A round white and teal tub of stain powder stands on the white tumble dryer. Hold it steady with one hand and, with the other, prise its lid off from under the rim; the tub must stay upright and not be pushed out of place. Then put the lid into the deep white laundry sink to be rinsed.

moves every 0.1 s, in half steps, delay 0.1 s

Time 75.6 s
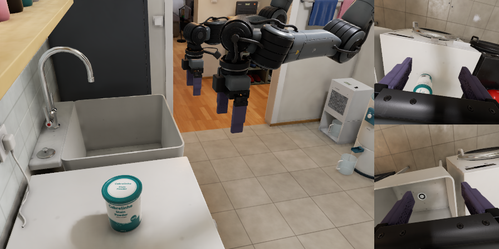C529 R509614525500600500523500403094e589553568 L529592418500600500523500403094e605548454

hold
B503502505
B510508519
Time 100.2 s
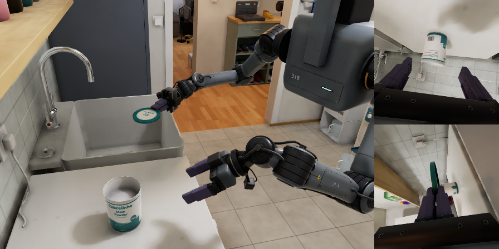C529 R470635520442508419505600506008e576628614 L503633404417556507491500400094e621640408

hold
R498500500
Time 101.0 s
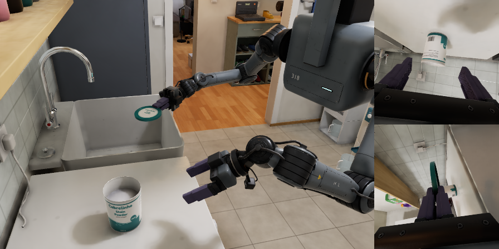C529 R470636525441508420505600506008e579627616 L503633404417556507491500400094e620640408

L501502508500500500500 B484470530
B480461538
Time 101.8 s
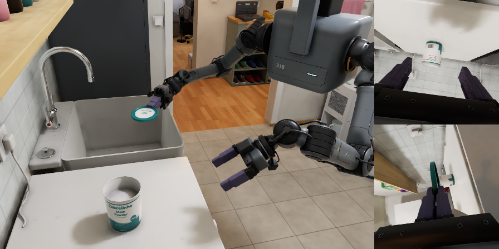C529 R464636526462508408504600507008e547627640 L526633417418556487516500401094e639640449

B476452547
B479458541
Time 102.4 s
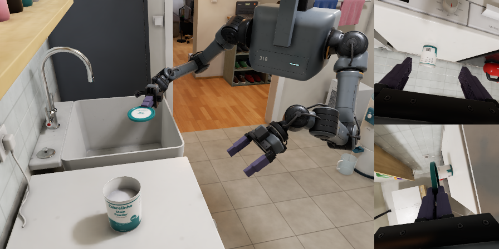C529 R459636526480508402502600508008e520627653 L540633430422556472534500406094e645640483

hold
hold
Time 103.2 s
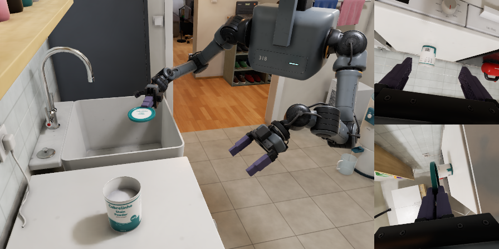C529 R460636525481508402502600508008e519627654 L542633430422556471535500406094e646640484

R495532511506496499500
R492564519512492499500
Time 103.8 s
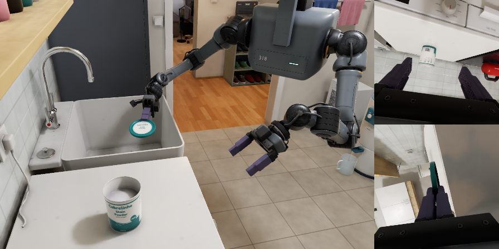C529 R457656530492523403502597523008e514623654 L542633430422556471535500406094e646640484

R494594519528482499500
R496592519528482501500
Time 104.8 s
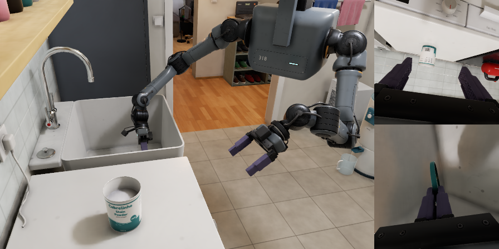C529 R455711539518565426485576563008e493621630 L542633430422556471535500406094e646640484

R500580502
R500562502
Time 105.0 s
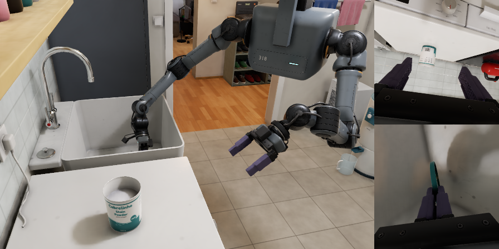C529 R455721539519566428484575564008e493624621 L542633430422556471535500406094e646640484

R498542502
R498524500
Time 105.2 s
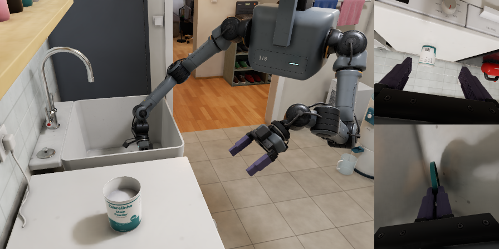C529 R455727539518566428484575564008e493627614 L542633430422556471535500406094e646640484

R498512500502500500500
hold
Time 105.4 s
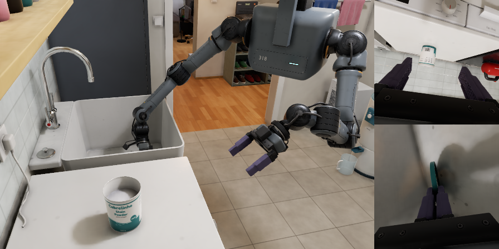C529 R455729539519566427484575564008e494628611 L542633430422556471535500406094e646640484

hold
hold
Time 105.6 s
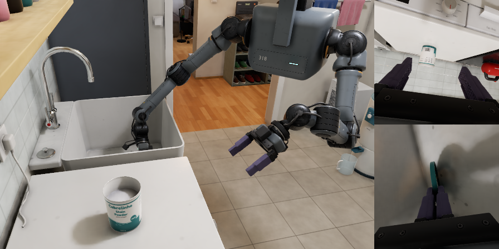C529 R455729539519566427484575564008e493628609 L542633430422556471535500406094e646640484

R500504500502502502540
R500504500504502504540
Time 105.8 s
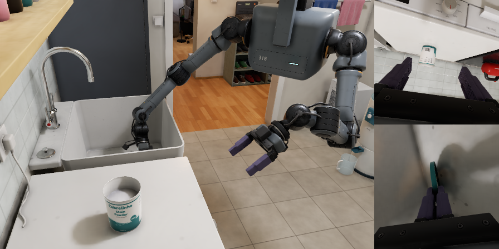C529 R455729539519566427484575564008e493628609 L542633430422556471535500406094e646640484

R500506500504502504540
R500508498502500502540
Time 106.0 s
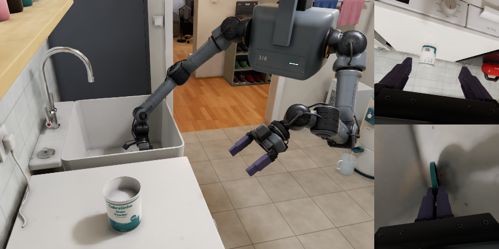C529 R455729539518567428483574565010e494628611 L542633431422556471535500406094e646640484

R500508496502500500540
R500508496502500500540
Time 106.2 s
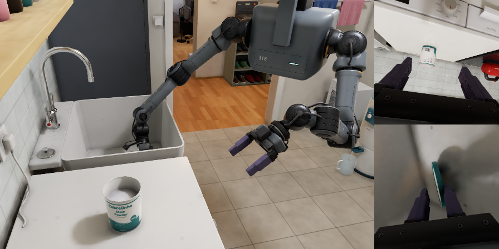C529 R455730539518567428483574565038e494628610 L542633431422556471535500406094e646640484

R500508498500500500540
R500508498500500500534
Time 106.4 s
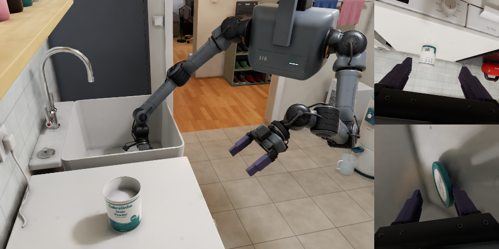C529 R455731539518568428483574565067e494628608 L542633430422556471535500406094e646640484

R502508498
R502508498
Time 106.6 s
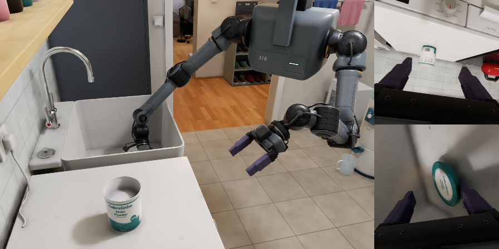C529 R455732539518568429483574565094e494629606 L542633430422556471535500406094e646640484

R500506498
R498504500
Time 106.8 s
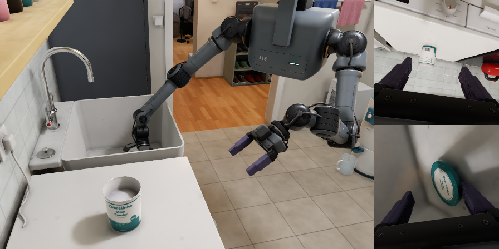C529 R456733538518568429483574566094e494629605 L542633430422556471535500406094e646640484

R497492512
R495478523
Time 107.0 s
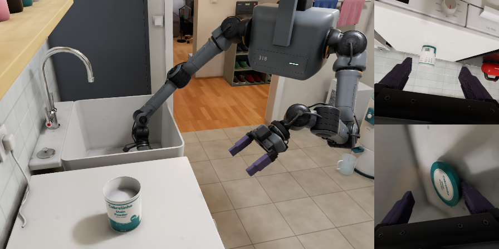C529 R455733538518567428483574565094e494629604 L542633430422556471535500406094e646640484

R494458519
R498440504
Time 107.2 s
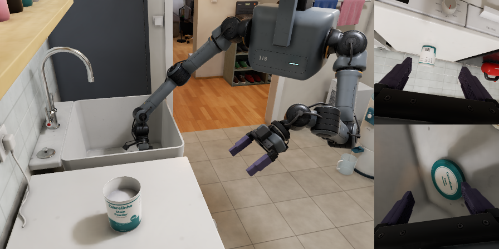C529 R455730541518568429483573566094e494628609 L542633430422556471535500406094e646640484

R501424494e501478576
R503414492e502474572
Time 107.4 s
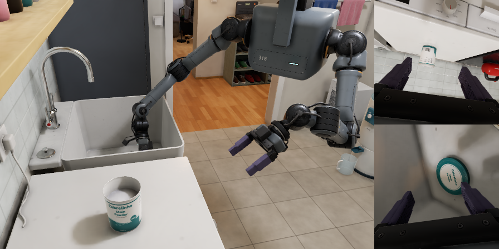C529 R455722541518568429483573566094e493626618 L542633431422556471535500406094e646640484

R503410492
R505410491
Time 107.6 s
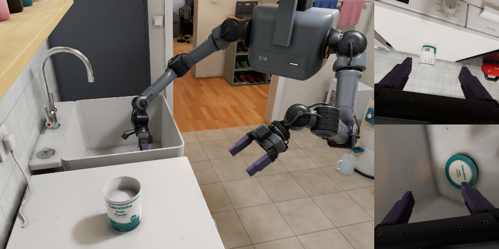C529 R455712540517568429483573566094e493623626 L542633430422556471535500406094e646640484

R507410487498500500500
R509412487
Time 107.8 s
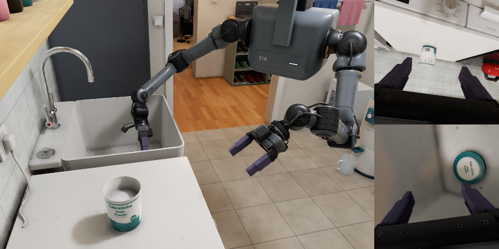C529 R455702539517568429483573566094e492619632 L542633430422556471535500406094e646640484

R508412485
R508412483
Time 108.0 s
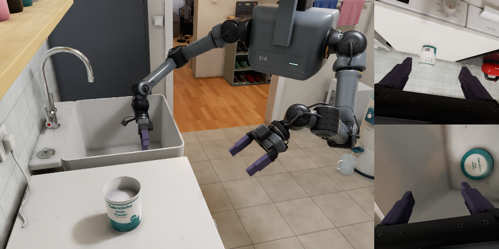C529 R457692538517568428483574566094e492614637 L542633430422556471535500406094e646640484

R510412483
R510416483
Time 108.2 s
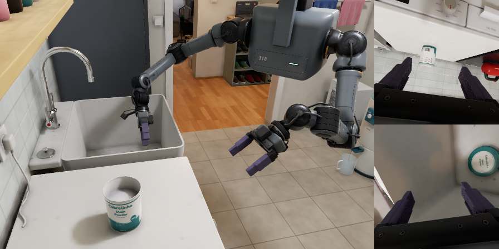C529 R457682536517568428483574566094e490610640 L542633430422556471535500406094e646640484

R510426483
R508440483e495482505
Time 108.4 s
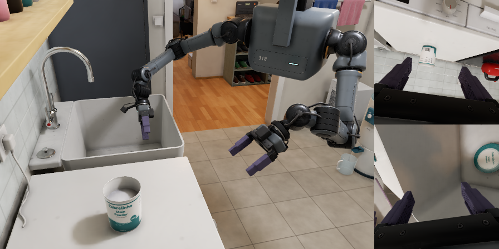C529 R459673534517568428483574565094e489605642 L542633430422556471535500406094e646640484

R505466489e498494500
hold
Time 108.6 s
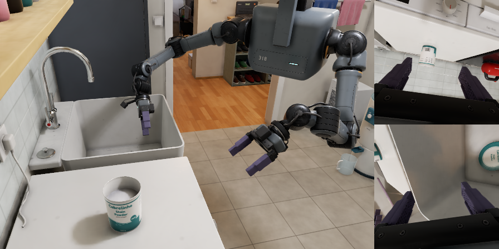C529 R459667532517568428483574565094e488603643 L542633430422556471535500406094e646640484

R502500500
hold
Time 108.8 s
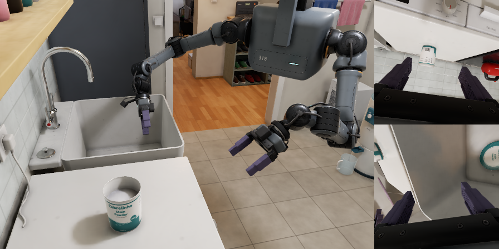C529 R459667532517567428483574565094e488603643 L542633430422556471535500406094e646640484

hold
hold
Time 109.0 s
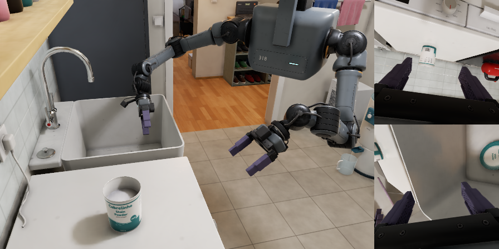C529 R460667532517567428483574565094e488603643 L542633430422556471535500406094e646640484

hold
hold
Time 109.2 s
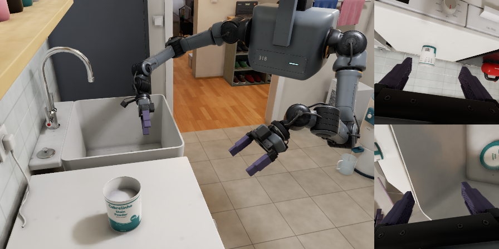C529 R460667532518567428483574565094e488603643 L542633430422556471535500406094e646640484

hold
hold
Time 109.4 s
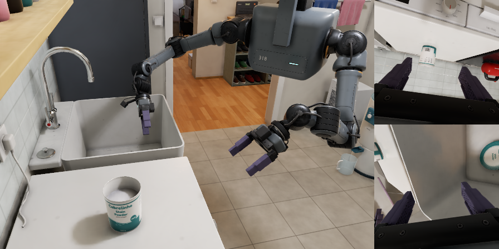C529 R460667532518567428483574565094e488603643 L542633430422556471535500406094e646640484

hold
hold
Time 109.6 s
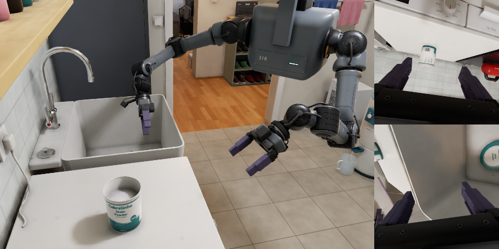C529 R460667532518567428483574565094e488603643 L542633430422556471535500406094e646640484

done
